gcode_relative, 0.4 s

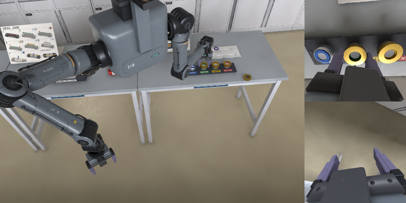R 322 -382 259, 0 0 -100, 0 -100 0, 94. L -110 588 52, 0 -1 -100, 69 72 -1, 57. Base. Camera 870 -381 1265, -57 29 -77, 52 85 -6

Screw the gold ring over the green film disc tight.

T2 G91 G1 X0.5 Y-0.9 Z-0.3 A0.0 B-0.3 C-46.0 S45.3
